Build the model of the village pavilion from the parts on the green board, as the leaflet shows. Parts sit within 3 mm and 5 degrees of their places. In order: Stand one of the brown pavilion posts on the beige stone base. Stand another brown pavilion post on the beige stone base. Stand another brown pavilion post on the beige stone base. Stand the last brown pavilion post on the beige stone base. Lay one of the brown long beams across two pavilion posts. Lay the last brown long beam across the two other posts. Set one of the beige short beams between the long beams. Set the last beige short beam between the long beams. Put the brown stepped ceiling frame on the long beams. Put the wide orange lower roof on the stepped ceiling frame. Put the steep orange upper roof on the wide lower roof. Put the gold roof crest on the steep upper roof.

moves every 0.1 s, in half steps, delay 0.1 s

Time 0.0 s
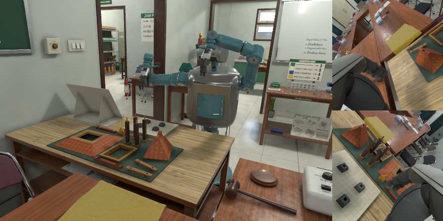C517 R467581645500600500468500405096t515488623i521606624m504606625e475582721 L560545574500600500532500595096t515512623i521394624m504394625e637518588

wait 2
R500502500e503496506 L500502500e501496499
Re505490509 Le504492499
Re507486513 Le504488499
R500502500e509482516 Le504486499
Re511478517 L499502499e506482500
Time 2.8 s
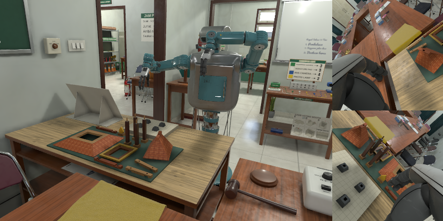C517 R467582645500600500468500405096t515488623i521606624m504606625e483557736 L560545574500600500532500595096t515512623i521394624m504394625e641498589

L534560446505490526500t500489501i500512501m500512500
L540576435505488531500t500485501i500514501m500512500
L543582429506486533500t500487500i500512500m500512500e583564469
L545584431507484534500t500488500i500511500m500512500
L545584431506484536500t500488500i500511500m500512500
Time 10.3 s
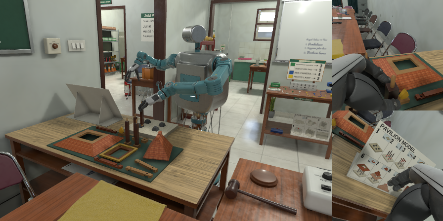C517 R437581709500600500425500434096t515488623i521606624m504606625e496557780 L466604586437571533547501588015t515468624i521438626m504438626e571560554

L481494597e442514541
L487512567e461518534
L492526532e482520522
L498522510501500501500e495514510
hold
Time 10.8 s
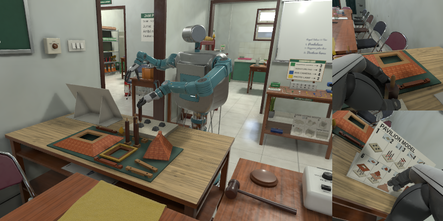C517 R437581709500600500425500434096t515488623i521606624m504606625e496556780 L462606604437571533548502588015t515468624i521438626m504438626e559564563

hold
L500500500
hold
L503502500500498500500
L504502502499496501500
L503504503
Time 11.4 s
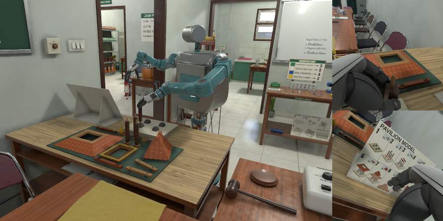C517 R437581709500600500425500434096t515488623i521606624m504606625e496557780 L463607604436570532547502588015t515468624i521438626m504438626e559565563

L500508500
L500510500
L500510500
L500510500
L500510500
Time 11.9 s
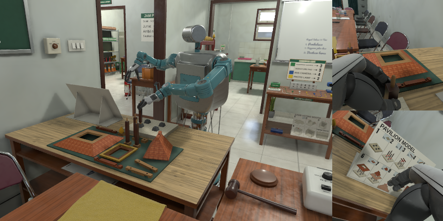C517 R437581709500600500425500434096t515488623i521606624m504606625e496557780 L463609604436570531546503589015t515468624i521438626m504438626e559567564

L500512500
L500512500
hold
L500502500
hold
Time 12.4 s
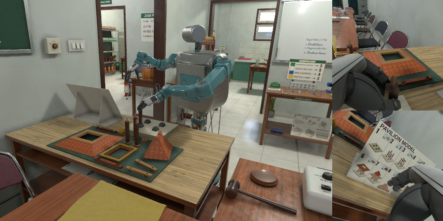C517 R437581709500600500425500434096t515488623i521606624m504606625e496557780 L463612604436570531546503589015t515468624i521438626m504438626e560569564

hold
Lt500498500m500501500
Lt500501500i499500500m500501500
Li500499500m500499500
Lt500502500i500498500m500498500
Lt500502500i501497500m500497500
Lt500503500i500496500m500497500
Lt500504500i500496500m500495500
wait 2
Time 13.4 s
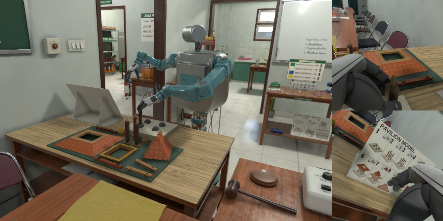C517 R437581709500600500425500434096t515488623i521606624m504606625e496557780 L463612604436570531546503589023t515472624i521434626m504434626e560569564

Lt500501500
L506492497t500504500i500496500m500497500
L519478491
L532472478i500497500e525478471
L539476466m500499499e535476464
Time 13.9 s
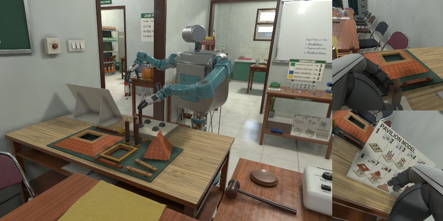C517 R437581709500600500425500434096t515488623i521606624m504606625e496557780 L466609602436570531546503589032t515477624i521429626m504429626e561568563

L541484456e548480463
L543494449e555486465
L543500435500500497500e565486464
L542506416e573482464
L536504401501502499500e579476467
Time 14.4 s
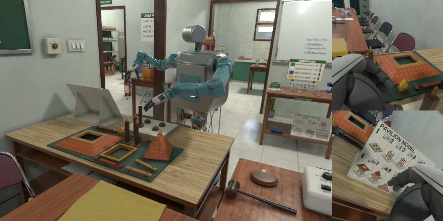C517 R437581709500600500425500434096t515488623i521606624m504606625e496557780 L477606588436570531546502589034t515478624i521429626m504429625e575563554

L524506395e570474472
L510506391e552476482
L498506392501500499500e533476488
L486502392e514476492
L478504392e493478496
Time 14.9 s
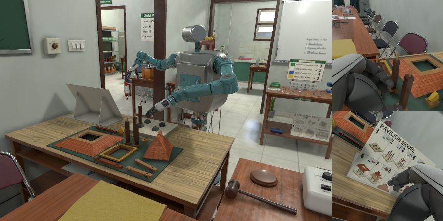C517 R437581709500600500425500434096t515488623i521606624m504606625e496557780 L481608560437571533547501588034t515478624i521429626m504429625e590556548

L469506394e476478501
L461504397500500500500
L459508415
L462514442
L471514469
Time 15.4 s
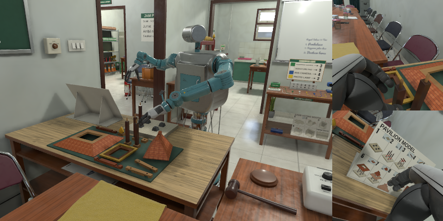C517 R437581709500600500425500434096t515488623i521606624m504606625e496556780 L473610534437570534547500588034t515478624i521429626m504429625e583550548

hold
hold
L500502500
L500502500
L497506503t500496500i500504500m500504500
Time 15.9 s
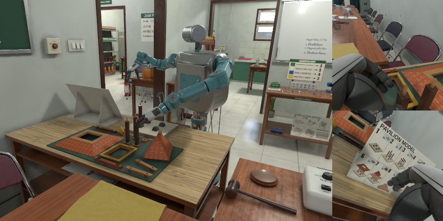C517 R437581709500600500425500434096t515488623i521606624m504606625e496556780 L470611532437570533547500588034t515478624i521429626m504429625e578550550

L490512507t500495499i500503499m500501500
L484518509t500497500i500503500m500501500
L483520511
L483522511501500499500t500497500i500502500m500501500
L483520511t501500500i500501500m500499500
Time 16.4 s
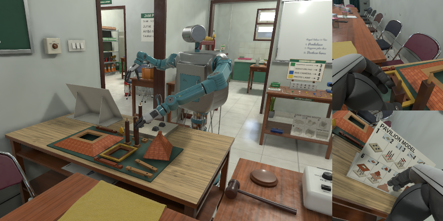C517 R437581709500600500425500434096t515488623i521606624m504606625e496556780 L467615534438571533547500588028t515474624i521432625m504430625e575553551

L487516507t500496499i500503499m500501500
Lt500501500i500500501m500502500
Li500499500
Li500499500
Lt500496500i500506499m500504500
Lt500496500i500505500m500504500
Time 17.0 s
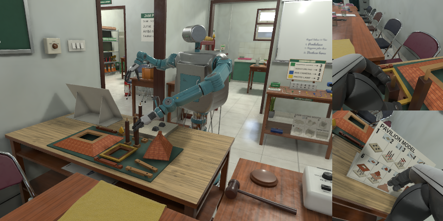C517 R437581709500600500425500434096t515488623i521606624m504606625e496556780 L465618535438571534547500588025t515473624i521433625m504433625e571555553

Lt500496500m500504500
Lt500496500i500504500m500504500
Li500505500m500504500
Lt500501500i500501500m500504500
Lt500499500i500501500m500499500
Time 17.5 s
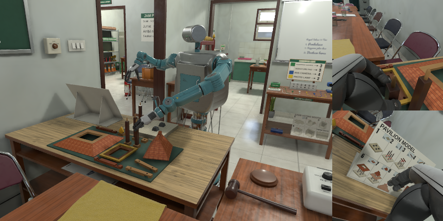C517 R437581709500600500425500434096t515488623i521606624m504606625e496556780 L465618535438571534547500588016t515469624i521439626m504438625e571555553

Lt500495499i500502499m500500499
L500492500m500499500
L500478500i500503499m500502500
L500468500
L500466500
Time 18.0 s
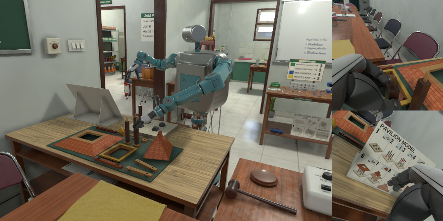C517 R437581709500600500425500434096t515488623i521606624m504606625e496556780 L465615535438571534547500588015t515469625i521439626m504438625e572554552

L500472500
hold
L500498500
hold
hold
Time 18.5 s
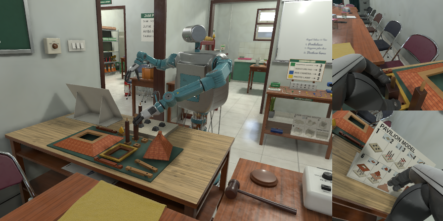C517 R437581709500600500425500434096t515488623i521606624m504606625e496556780 L465610535438571534547499588015t515469625i521439626m504438626e573550551

L509498522e516502493
L521494546e532508487
L535490569e546514484
L541488585e547514486
L544486593500500500500
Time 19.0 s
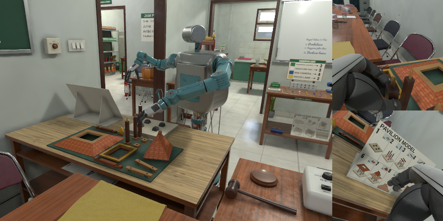C517 R437581709500600500425500434096t515488623i521606624m504606625e496557780 L470609546438571533547500588015t515469625i521439626m504438626e579552549

L542486598
L539486600500500497500
L535486602e501506501
L529486601e489504505
L524486604501500499500e473506509
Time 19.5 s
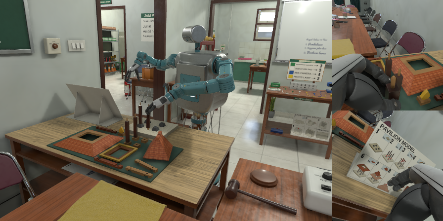C517 R437581709500600500425500434096t515488623i521606624m504606625e496557780 L480605572438571532546500589015t515469625i521439626m504438626e586555548

L517486605
L508484605500500497500
L495482606
L484482606e415510541
L474484604499500499500t501496499m500502499e409506552
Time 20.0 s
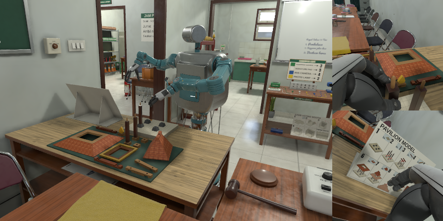C517 R437581709500600500425500434096t515488623i521606624m504606625e496557780 L481600600439572532546499589015t515469625i521439626m504438626e573559553

L469488598e412508561
L469504587e426516561
L474524571501500499500e446526556
L485538542e479540539
L495542513500500500500e505548520
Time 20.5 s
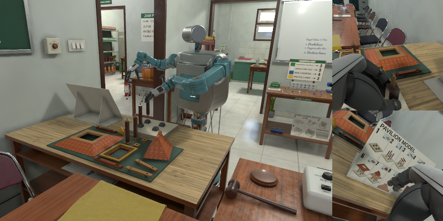C517 R437581709500600500425500434096t515488623i521606624m504606625e496557780 L474601623440573532545499589015t516469625i521439626m504439625e552563568

L500528500
hold
hold
hold
L501504499500498503500
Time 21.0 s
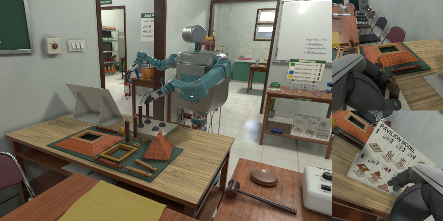C517 R437581709500600500425500434096t515488623i521606624m504606625e496557780 L473606624439573532545499589015t516469625i521439626m504439625e553569570

L501508499
L501510499500498503500
L500510500
L500510500
L500510500
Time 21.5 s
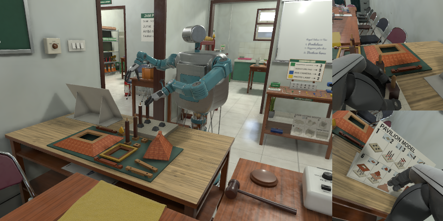C517 R437581709500600500425500434096t515488623i521606624m504606625e496557780 L474608623438572531544500590015t516469625i521439626m504439625e554571571

L500510500
L500512500e507516504
L500512500e511522506
L500510500e511522506
L500506500
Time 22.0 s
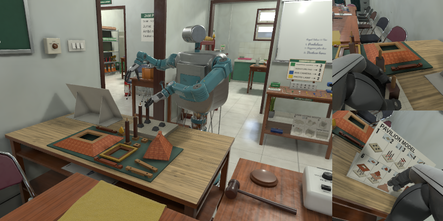C517 R437581709500600500425500434096t515488623i521606624m504606625e496557780 L474611623438572531544500590015t516469625i521439626m504439625e555574572

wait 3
Lt500498500i500501500m500501500
Lt499500500i499500500m500501500
Lt500501500i500499500m500499500
Lt500502500i500498500m500498500
Lt500502500i501497500m500497500
Lt500503500i500497500m500496500
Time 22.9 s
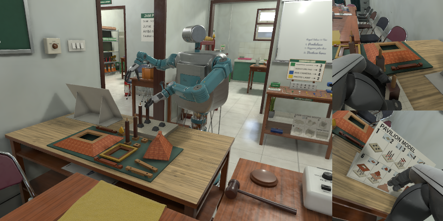C517 R437581709500600500425500434096t515488623i521606624m504606625e496557780 L474612623438572531544500590018t516470625i521437626m504437625e556576572

Lt500504500i500495500m500495500
hold
hold
hold
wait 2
L507492496t500503500i500497500m500497500
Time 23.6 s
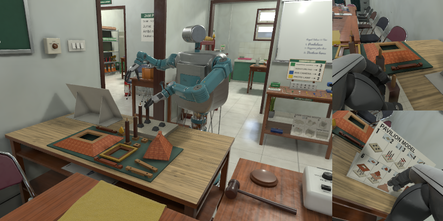C517 R437581709500600500425500434096t515488623i521606624m504606625e496557780 L474612623438572531544500590028t515475625i521432626m504432626e556576572

L519478491
L523464487
L523452487
L512454469e514470471
L496466440e528464457
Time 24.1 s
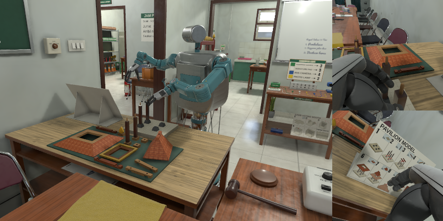C517 R437581709500600500425500434096t515488623i521606624m504606625e496557780 L478605621437572531544500590033t515477625i521429626m504429626e558574568

L486480415500502500500e544466450
L480492400e552472451
L479502396e554476458
L479504396501502501500e551480466
L481506398e546480470
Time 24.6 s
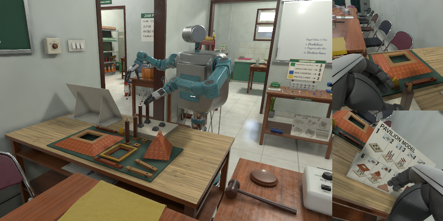C517 R437581709500600500425500434096t515488623i521606624m504606625e496557780 L475600599438572531545500589033t515477625i521429626m504429626e569565557

L481508398e539482477
L481510398499502501500e532484484
L481510398e526484487
L482516399e516488491
L480522400501500501500e507492493
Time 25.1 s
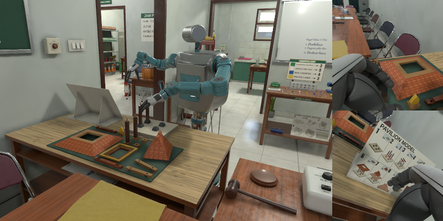C517 R437581709500600500425500434096t515488623i521606624m504606625e496556780 L470602571438571533547500588033t515477625i521429626m504429626e579560551

L481530427
L481538471
L484534501
L493518507
hold
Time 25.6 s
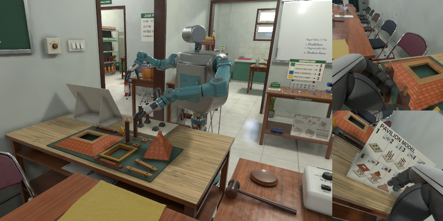C517 R437581709500600500425500434096t515488623i521606624m504606625e496557780 L466611557438571534547500588033t515477625i521429626m504429626e578562552

hold
L500500500
L496504501t500497500i500502500m500501500
L490512504t500494499i500504499m500502499
L486518508t500496500i500503500m500503500
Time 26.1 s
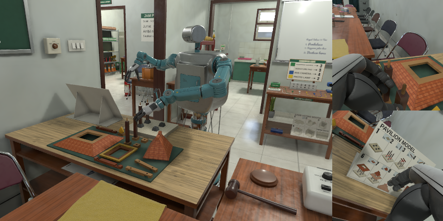C517 R437581709500600500425500434096t515488623i521606624m504606625e496557780 L465612557437571533547500588032t515476625i521430626m504429626e577563553

L483520511t500496499i500502499m500501499
L481520509t500497499i500502500m500501500
L483520508t500499500i500501500
L487514507t500502500m500502500
hold
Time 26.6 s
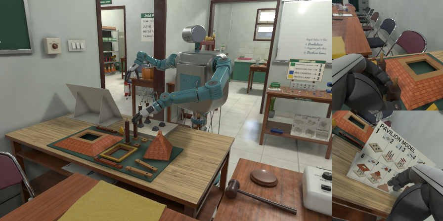C517 R437581709500600500425500434096t515488623i521606624m504606625e496557780 L460617560437571533547500588024t515471624i521433625m504431625e572567556

Lm500501500
hold
L500502500t500496500i500505500m500504500
hold
L500500500i500505500m500504500
Lt500497500i500505500m500504500
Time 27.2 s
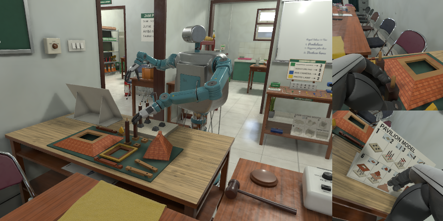C517 R437581709500600500425500434096t515488623i521606624m504606625e496557780 L460617560437571533547500588019t515470624i521437625m504436625e572567556

Lt500497500i500505500m500504500
Lt500501500i500501500m500504500
Lt499500500i500502499m500499500
Lt500496499i499503499m500500499
L500492500t500494499m500499500
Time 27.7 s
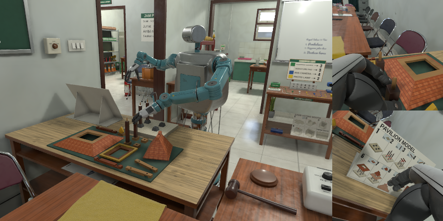C517 R437581709500600500425500434096t515488623i521606624m504606625e496557780 L460617560437570533547500588016t515471624i522440625m504439625e572567556

L500478500m500501500
L500468500t501496499i500503499e500474492
L500466500
L500472500
L500488500500502500500
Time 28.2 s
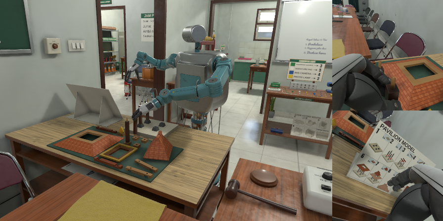C517 R437581709500600500425500434096t515488623i521606624m504606625e496557780 L460611560437571533547500588015t515470624i521440625m504439625e572563555

L500496500
hold
hold
L515496516499498499500
L534490534
L555482553501498499500
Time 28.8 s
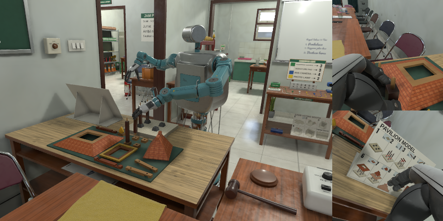C517 R437581709500600500425500434096t515488623i521606624m504606625e496557780 L461610561438571533547500588015t515470624i521440625m504439625e573562554

L567480566501496499500e540500484
L574478573500496497500e534498487
L576478574500496497500e530502491
L576482574500496497500e521506496
L570490569e516510499
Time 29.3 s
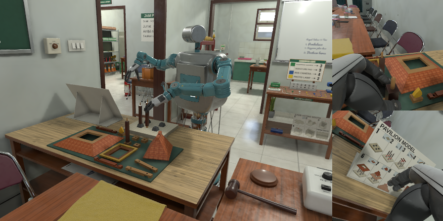C517 R437581709500600500425500434096t515488623i521606624m504606625e496557780 L478604578437572531544500590015t515470624i521440625m504439625e583563551

L548510548500498497500
L523528525
L508524512501500499500
L503508503
hold
